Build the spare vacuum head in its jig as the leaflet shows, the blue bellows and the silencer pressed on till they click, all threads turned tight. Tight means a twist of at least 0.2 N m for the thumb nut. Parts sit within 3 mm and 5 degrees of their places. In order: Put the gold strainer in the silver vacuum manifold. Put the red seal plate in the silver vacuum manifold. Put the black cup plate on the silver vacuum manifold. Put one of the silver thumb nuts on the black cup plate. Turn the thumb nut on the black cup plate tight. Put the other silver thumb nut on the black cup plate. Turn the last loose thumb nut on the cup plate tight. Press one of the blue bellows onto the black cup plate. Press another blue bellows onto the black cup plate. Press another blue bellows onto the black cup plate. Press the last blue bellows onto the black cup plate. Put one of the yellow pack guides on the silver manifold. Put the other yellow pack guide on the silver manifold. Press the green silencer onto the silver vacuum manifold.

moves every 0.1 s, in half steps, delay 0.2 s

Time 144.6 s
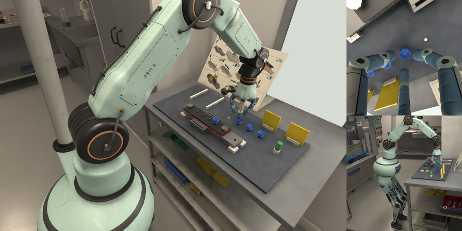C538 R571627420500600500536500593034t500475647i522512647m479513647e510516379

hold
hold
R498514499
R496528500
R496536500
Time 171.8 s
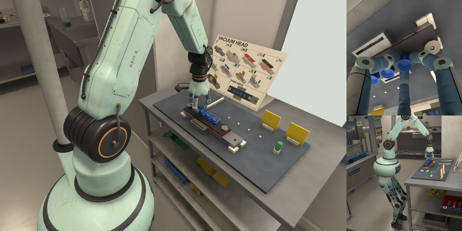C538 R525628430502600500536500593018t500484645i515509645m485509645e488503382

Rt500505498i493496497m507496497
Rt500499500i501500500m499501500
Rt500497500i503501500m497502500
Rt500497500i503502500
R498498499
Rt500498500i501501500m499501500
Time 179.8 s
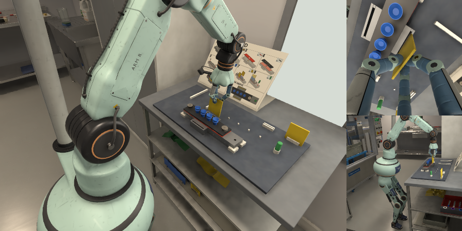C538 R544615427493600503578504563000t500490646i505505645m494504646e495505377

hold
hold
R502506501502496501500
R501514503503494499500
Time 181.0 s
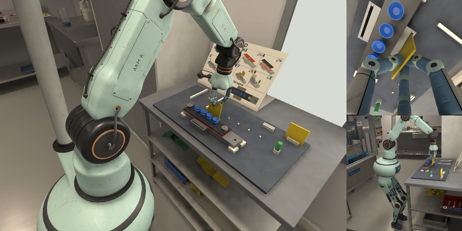C538 R545618427493600503576503565000t500490646i505504645m494504646e496506378

hold
hold
Rt501517490m514487489
hold
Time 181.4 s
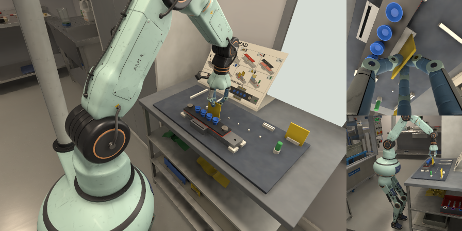C538 R544620428497600499576503565000t500490646i505504645m494504646e496506380

R499502502
R500508500
R500512500
R500514500
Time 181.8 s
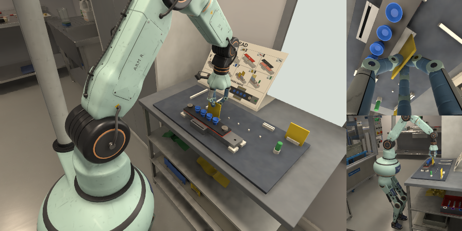C538 R544620428497600499576503565000t500490646i505505645m494504646e496506380

R500512500
R500508500
R500504500t501513493i488492492m511490492
R500502500t500504498i496497498m504497498
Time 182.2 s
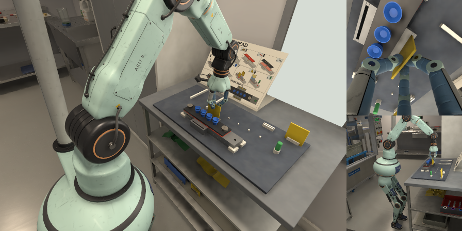C538 R544623428497600499576503565000t500490646i505504645m494504646e497507381

R500502500t500499500i501500500m499500500
Rt500497500i503501500m497501500
Rt500496499i504502499m496502499
Rt500493500i507503501m492504500
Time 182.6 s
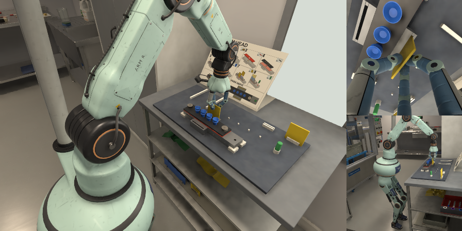C538 R544624428497600499576503565003t500488647i506505645m493505647e497508381

Rt500493500i507503501m492504500
Rt500497501i506503502m494503501
R500498500
R500492500
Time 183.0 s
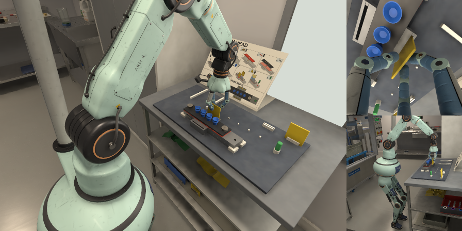C538 R544624428497600499576503565016t500481646i512508645m487508646e497508381

R500484500t500501500i501500500
R500474500i501500500
R503466499t500499500i502500500m499501500
R517468491
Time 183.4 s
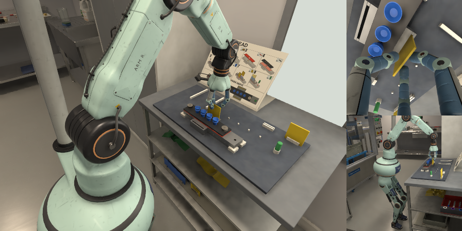C538 R544621428497600499576503565020t500481647i515509647m484509647e496507380

R538474482
R564482472501500498500
R584488461
R594492457502502497500
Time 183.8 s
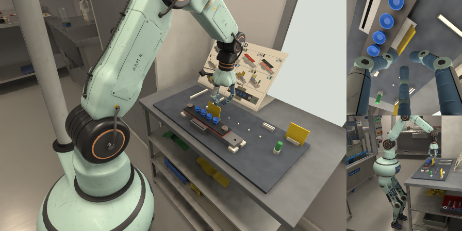C538 R549615426497600499576503565023t500480647i517509647m483510647e496505378

R595496455503502495500
R594498457504502493500
R594498457504502493500
R595500455503502495500
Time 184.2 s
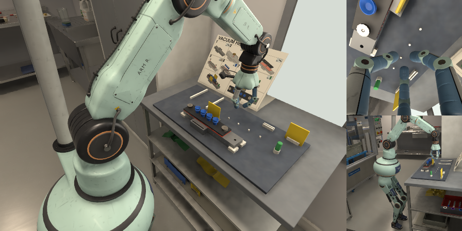C538 R567613417499600501577500564023t500480647i517509647m483510647e504509375

R594500457503502495500
R594502457504502493500
R594502457504502493500
R594502457504500493500
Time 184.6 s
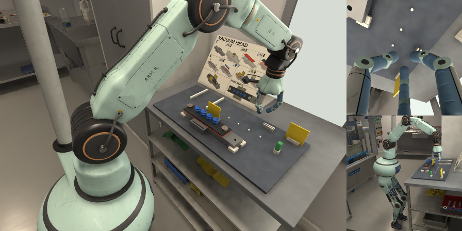C538 R590613407503600504577495563023t500480647i517509647m483510647e514516371

R594504457502500492500
R585504459501502494500
R575504465502502497500
R556504474
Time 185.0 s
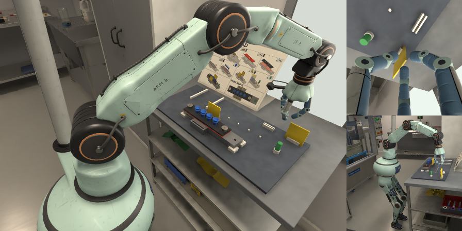C538 R610614397507600506578491562023t500480647i517509647m483510647e525527367

R537502484
R517500494
R505500498501500498500
R500500500
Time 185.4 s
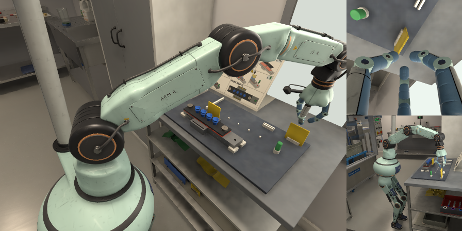C538 R621614392508599507578490562023t500480647i517509647m483510647e533539364

hold
R498502499
R497512498
R494526499499500497500
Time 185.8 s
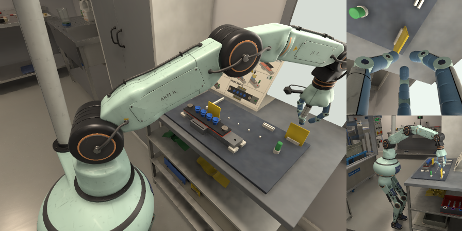C538 R621614392508599507578489562023t500480647i517509647m483510647e533539364

R494534499
R497536498
R498534499
R500528500
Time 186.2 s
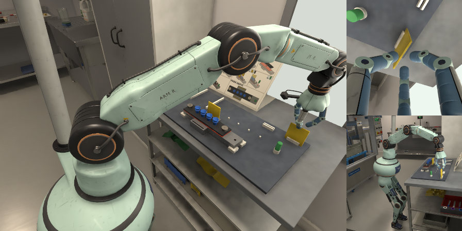C538 R620620392510599507578488562023t500480647i517509647m483510647e533538364

R500518500
R498510499
R500504500
hold
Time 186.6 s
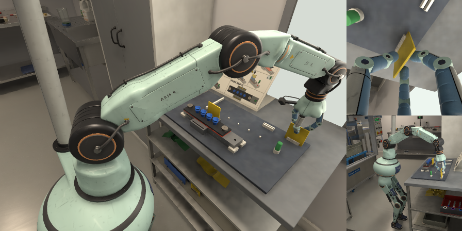C538 R620625391509599507578488562023t500480647i517509647m483510647e533540364

hold
Rt500506500i495498500m504497500
hold
Rt500506500i495498500m504497500
Rt500506500i495497500m505497500
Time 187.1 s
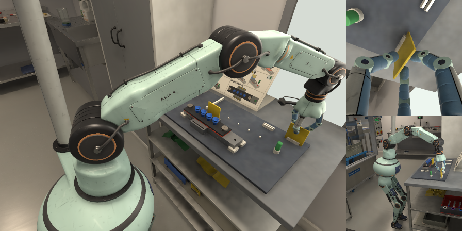C538 R620625391510599507578488562021t500481647i516509647m484510647e533540365

Rt500506500i496497500m505498500
Rt500506500i495497500m505497500
Rt500501499i499499499m505497499
Ri500499499m506496499
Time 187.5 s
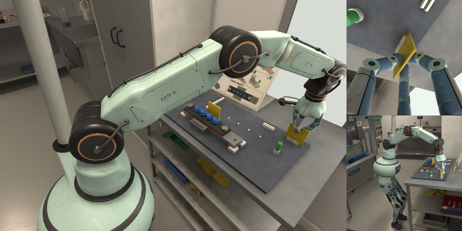C538 R620625391510599507578488562008t500489647i511507647m489507647e533540365

Rt500502499i498498499m504496499
Rt500511496i491494495m508494495
Rt500517492i483490490m514491490
Rt500520489i480487486m519488485
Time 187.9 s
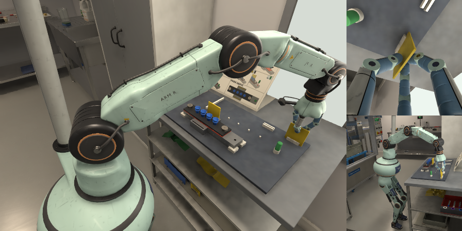C538 R620625391510599507578488562005t500488648i510506647m493505648e533540365

Ri482487487m518487485
hold
Ri484487488
Rm517487487
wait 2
R500494500m516486487
R500488500
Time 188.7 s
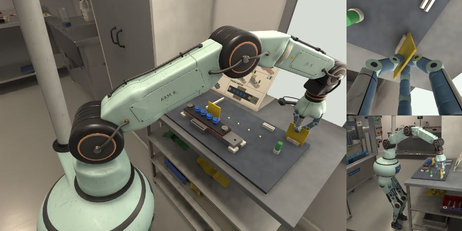C538 R620625391509599507578488562000t500491647i506505646m495505646e534540365

R500482500
R500478500
R500474500
R495472502
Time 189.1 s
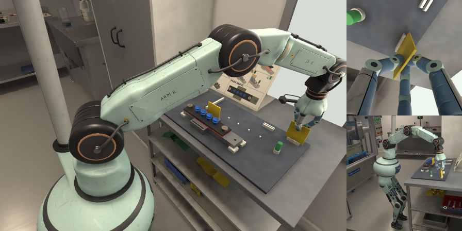C538 R620623391509599507578488562000t500491647i506505646m494505646e533539364

R472470505
R445468512499500502500t500519489i485486488m516485486
R421466517498500503500
R405468522499500506500
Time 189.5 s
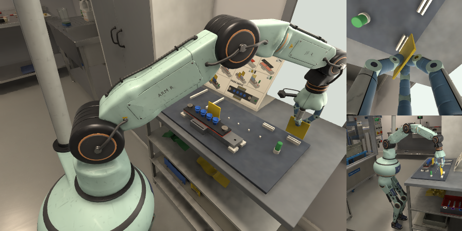C538 R616616392510599507578488562000t500491647i506505646m494505646e530534364

R396470521499500506500
R393472522499500506500
R393474522498500508500
R395476523498500508500i486486489m515485487
